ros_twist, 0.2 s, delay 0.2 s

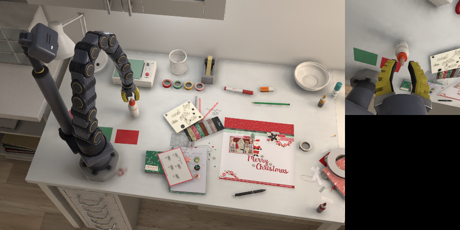R 251 122 136, 1 0 -100, 89 -46 1, 28. Camera -135 -776 1501, 29 45 -85, 81 -59 -3

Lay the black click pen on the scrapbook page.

twist: {linear: {x: 0.061, y: -0.182, z: 0.034}, angular: {x: 0.32, y: -0.16, z: 0.07}}
gripper: {position: 0.031}
